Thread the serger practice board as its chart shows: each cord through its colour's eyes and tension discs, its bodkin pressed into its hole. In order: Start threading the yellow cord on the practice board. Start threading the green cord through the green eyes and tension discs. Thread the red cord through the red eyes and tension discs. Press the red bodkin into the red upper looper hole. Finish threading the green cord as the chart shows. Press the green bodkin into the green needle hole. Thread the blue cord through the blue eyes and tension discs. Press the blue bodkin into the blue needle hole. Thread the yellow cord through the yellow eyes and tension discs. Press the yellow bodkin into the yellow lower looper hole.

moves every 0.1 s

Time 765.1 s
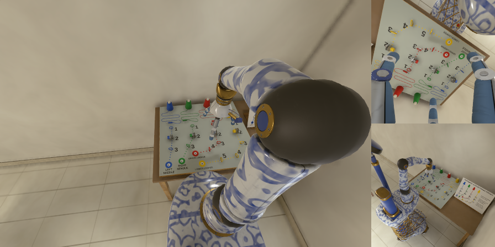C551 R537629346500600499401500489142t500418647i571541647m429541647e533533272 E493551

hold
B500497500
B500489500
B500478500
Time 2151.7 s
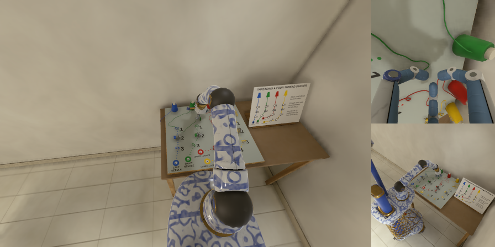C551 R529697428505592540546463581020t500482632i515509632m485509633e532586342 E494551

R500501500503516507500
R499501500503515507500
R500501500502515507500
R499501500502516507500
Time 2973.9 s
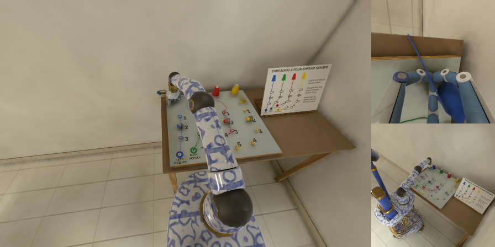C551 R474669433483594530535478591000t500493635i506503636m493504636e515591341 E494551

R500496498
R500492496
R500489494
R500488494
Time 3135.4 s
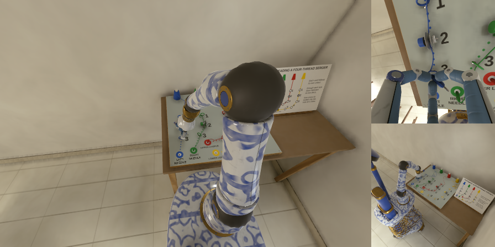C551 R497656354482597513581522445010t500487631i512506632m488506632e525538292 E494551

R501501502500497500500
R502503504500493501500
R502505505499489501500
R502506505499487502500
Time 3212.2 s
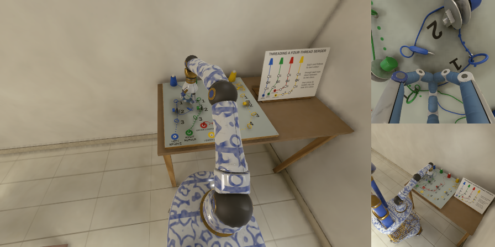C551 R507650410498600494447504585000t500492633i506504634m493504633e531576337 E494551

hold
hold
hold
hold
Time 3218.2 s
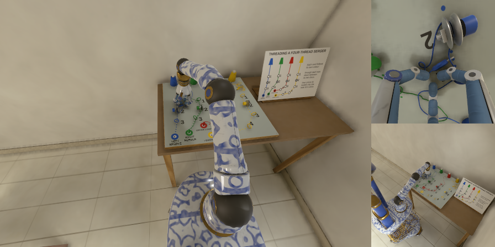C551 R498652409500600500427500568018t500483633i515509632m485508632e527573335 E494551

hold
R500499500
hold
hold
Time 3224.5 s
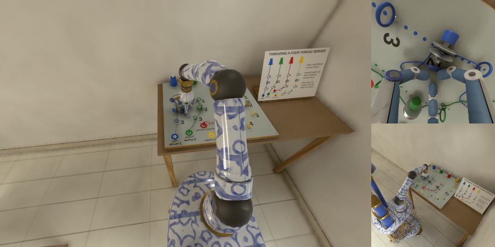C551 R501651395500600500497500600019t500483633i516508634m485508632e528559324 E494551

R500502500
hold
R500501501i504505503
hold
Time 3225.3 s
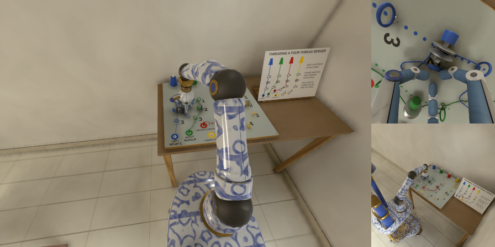C551 R501651395500600500497500600020t500483633i517511634m485508632e528559324 E494551

R500500500i501500501
hold
Ri500499500
R500499500i499498500
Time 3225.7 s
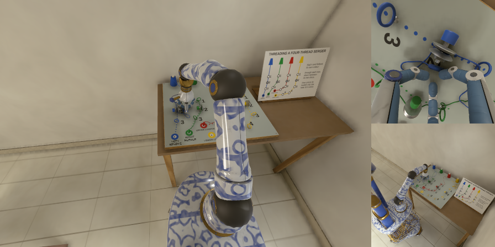C551 R501651395500600500497500600020t500483633i517511635m485508632e528559324 E494551

Ri499498499
R500499500i498498499
R500499500i498499498
hold
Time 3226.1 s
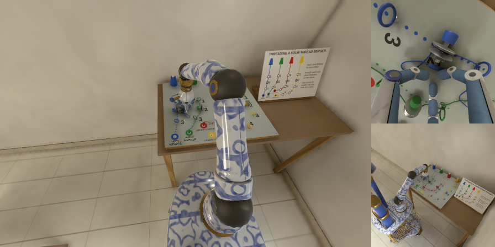C551 R501651395500600500497500600019t500483633i515509634m485508632e528559324 E494551

R500499500t500498500i501501499m498501500
R500497500
R500494500
R500492500i501500500
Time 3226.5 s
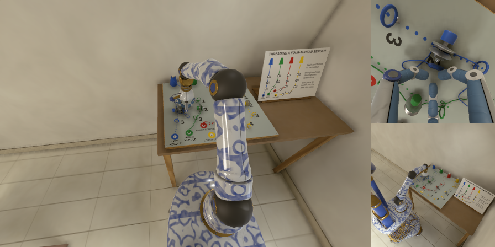C551 R501649395501600500497500600022t500481633i516510633m484509632e528558324 E494551

R500492500
R500492500
R500493500
R500495500
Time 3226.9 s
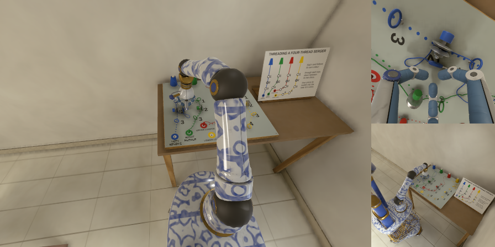C551 R501646395501600500497500600022t500481633i517509633m483509632e528557323 E494551

R500498500
hold
hold
hold
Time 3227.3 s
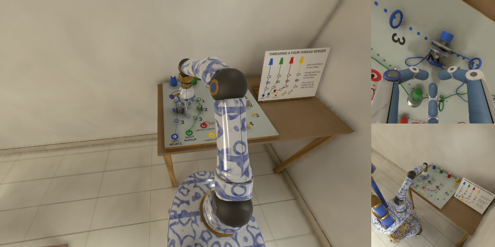C551 R501646395501600500497500600022t500481633i517509633m483509632e528557323 E494551

hold
hold
hold
hold
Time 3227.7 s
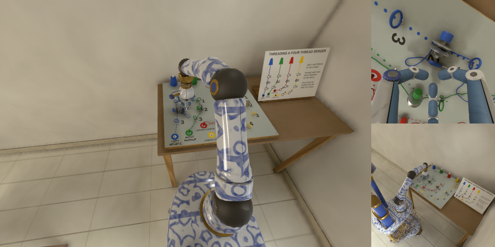C551 R501646395501600500497500600022t500481633i517509633m483509632e528557323 E494551

hold
hold
hold
hold
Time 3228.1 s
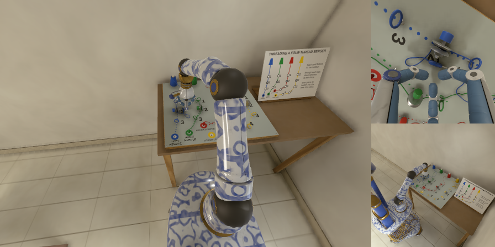C551 R501646395501600500497500600022t500481633i517509633m483509632e528557323 E494551

hold
hold
hold
hold
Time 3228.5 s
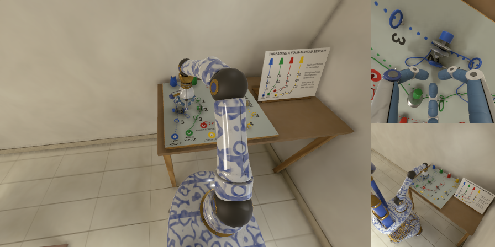C551 R501646395501600500497500600022t500481633i517509633m483509632e528557323 E494551

R499494502494500500500t500501500i499500500
R498488503488500499500m501500500
R497489505484499499500
R497491505483499499500
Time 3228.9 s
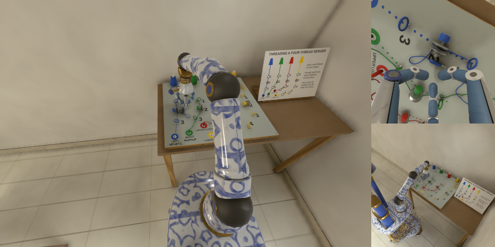C551 R500641396501599485496515599021t500482633i516509633m484509632e526565330 E494551

R498494504484500499500
R498495504485500499500
R499497502487499500500
R499500499
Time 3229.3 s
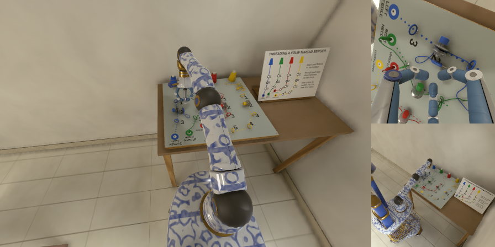C551 R499638397502594465496535593020t500482633i516509633m484509632e519589341 E494551

R500501498497500499500
R501500498
hold
hold
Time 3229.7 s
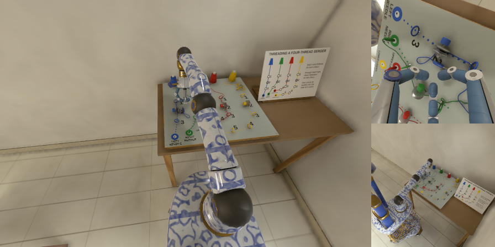C551 R499639397502593462496538593020t500482633i516509633m484509632e517593342 E494551

R500500500
hold
hold
R499505499
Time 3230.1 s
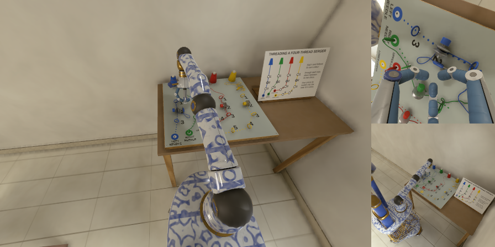C551 R499639397502593462496538593020t500482633i516509633m484509632e517594342 E494551

R497511497
R497515495
R497517496
R497517497
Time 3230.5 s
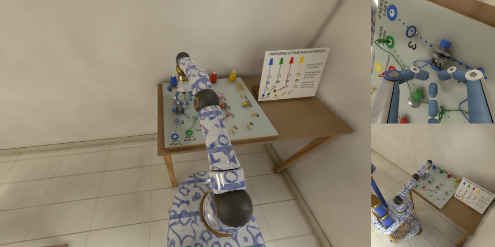C551 R498645395503593462496538592020t500482633i516509633m484509632e519588341 E494551

R497517497
R498515498
R499512499
R499509499
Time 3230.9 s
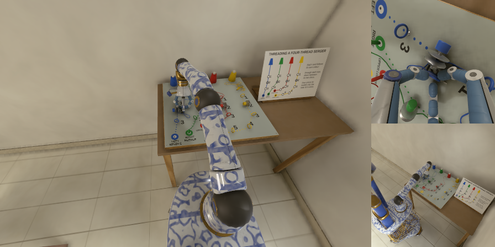C551 R497652394502593462496538592020t500482633i516509633m484509632e520587341 E494551

R500506500
hold
hold
R500503500m500500501
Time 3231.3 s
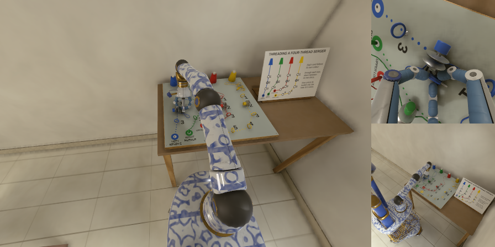C551 R497653394502593462496538593020t500482633i516509632m484509632e520587341 E494551

hold
hold
hold
R500501500m500501501
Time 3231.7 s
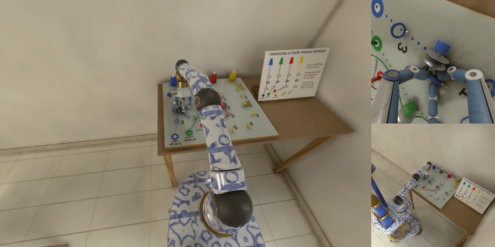C551 R497653394502593463496538593020t500482633i516509632m485508632e520587341 E494551

R500500500t500500499i498499501m502500501
Rt500499500i496498501m504498501
R500500500t500499500i496498500m504498500
Rt500502500i499500499m501499499
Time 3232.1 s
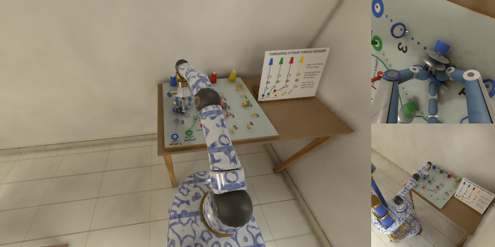C551 R497653394502593462496538593016t500481632i513507633m487507633e520587341 E494551

Rt500503499i499500498m501499498
Rt500503499i499499498m501500498
hold
hold
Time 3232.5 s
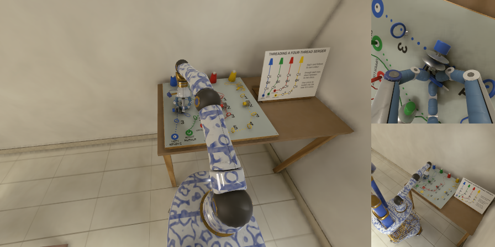C551 R497653394502593462496538593014t500484632i513507631m488507631e520587341 E494551

Rt500501500m501500500
hold
hold
R502498500500502500500i498500500
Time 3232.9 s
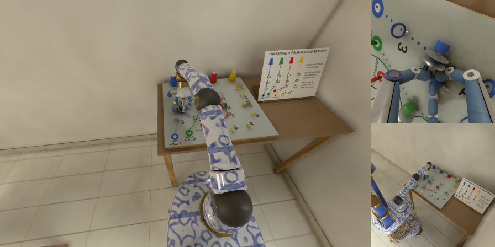C551 R497653394502593462496538593014t500484632i513506631m488507632e520587341 E494551

R504497501500504500500m502499499
R505496502500506500500t500501500
R505496503500509500500
R505497504500511500500
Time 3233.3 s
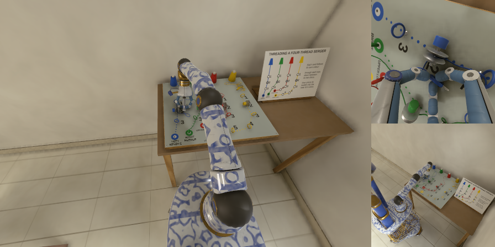C551 R499651395499593462505538592013t500484632i512507632m488507632e522586341 E494551

R504499505500512500500
R503500504500513501500
R502500503500513501500
R502500503500513500500
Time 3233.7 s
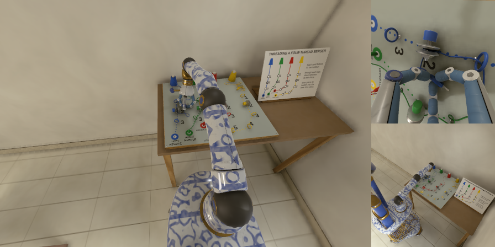C551 R500651397491593463522538590013t500485632i512507632m488507632e524586341 E494551

R501500504500512500500i499499499
R501500502500508500500
hold
hold
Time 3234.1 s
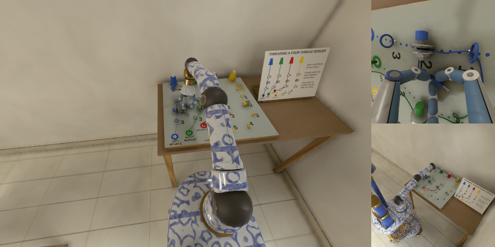C551 R500652398487593464533538587013t500485632i512506632m488507632e526586341 E494551

hold
R500501500
R500502500t500501499
R500503500
R500502500
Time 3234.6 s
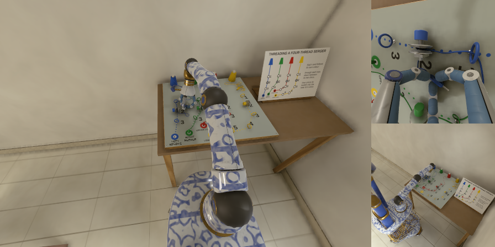C551 R500652398487593464533538587013t500485632i512506632m488507632e526586341 E494551

R500501500
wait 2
R500500500
R500501500
hold
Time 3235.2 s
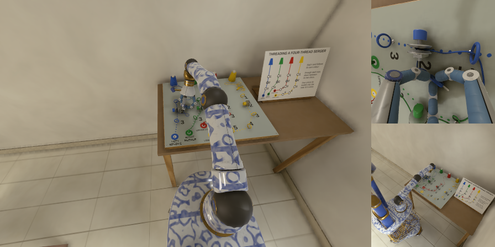C551 R500653398487593465533538587013t500485632i512506632m488507632e526586341 E494551

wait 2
R500500500
hold
R500501500
hold
R500500500m501500500
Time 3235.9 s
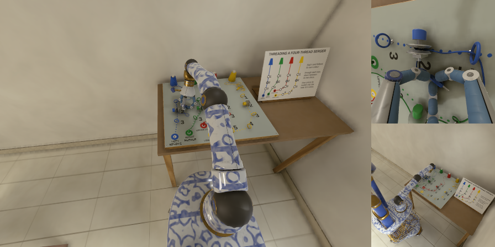C551 R500653398487593465533538587012t500485632i512506631m488506631e526586341 E494551

hold
hold
Ri499500500
Rt500500501i500499500m500500499
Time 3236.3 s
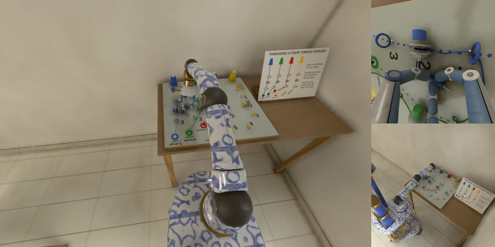C551 R500653398487593465533538587012t500485632i512506631m488506631e526586341 E494551

Rt500499500i501500500m499500500
Ri501501500m499501500
hold
hold
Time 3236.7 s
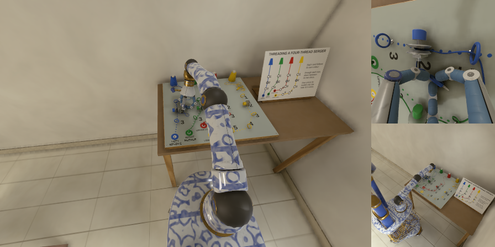C551 R500653398487593465533538587014t500484632i513506631m487507631e526586341 E494551

hold
hold
hold
hold
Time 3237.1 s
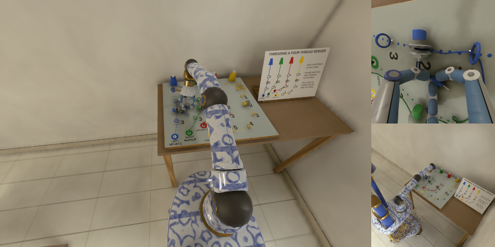C551 R500653398487593465533538587014t500484632i513506631m487507631e526586341 E494551

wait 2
Rt500498500i502502500m498502500
Rm497502500
Ri503502500
Rm498501501
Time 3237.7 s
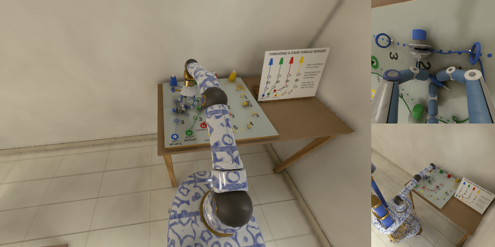C551 R500653398487593465533538587018t500482632i515508631m486508631e526586341 E494551

Ri502501501
hold
hold
hold
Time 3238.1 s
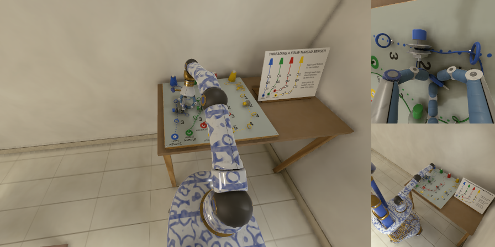C551 R500653398487593465533538587019t500482632i516508631m485508631e526586341 E494551

Rt500498500i503502501m497502501
Rm496502501
Rt500498500i503502501
hold
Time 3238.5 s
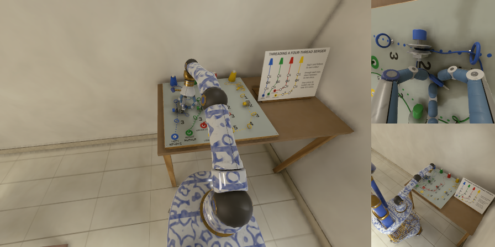C551 R500653398487593465533538587023t500480632i517509631m483509631e526586341 E494551

Ri502501501
Rm498502502
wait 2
R500499500501500500500
R500497500i501501501
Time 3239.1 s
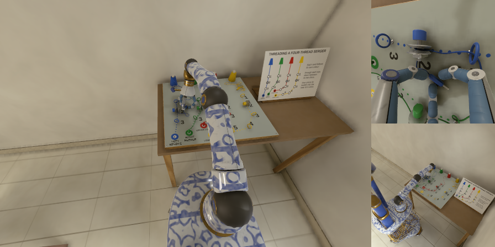C551 R500653398487593466533537587026t500480632i519510632m482510632e526585341 E494551

R500494499502500500500i500500501m500501501
R500492499503500499500i499500500
R500490499504500498500
R500489500504500498500
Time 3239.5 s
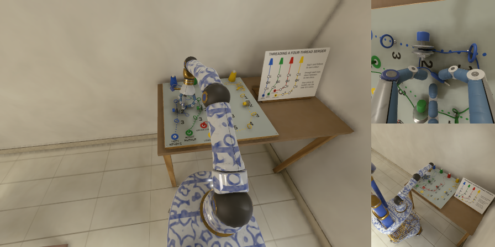C551 R500649398489595470533532589026t500479632i518510632m482511633e526580339 E494551

R500488500506500498500
R500487499507500497500
R500488499507500497500i500501501
R500490499507500498500
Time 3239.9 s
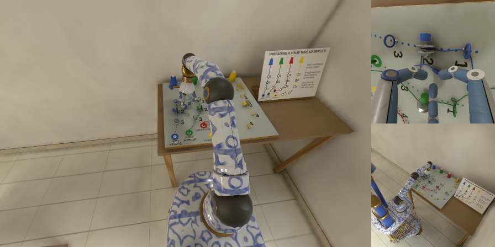C551 R500644398493598480535522591026t500479632i518510633m482511633e526572334 E494551

R500493499
hold
hold
hold
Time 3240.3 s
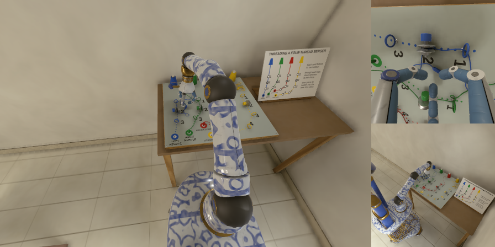C551 R500643398493598482535519592026t500479632i518511633m482511633e526569332 E494551

R500498502501494500500t500502501i497498500m503498500
R501497504503487501500t500504501i495497500m504497500
R502499505503484502500t500504501m505497500
R503500505503483502500t500502500i499499500m501499500
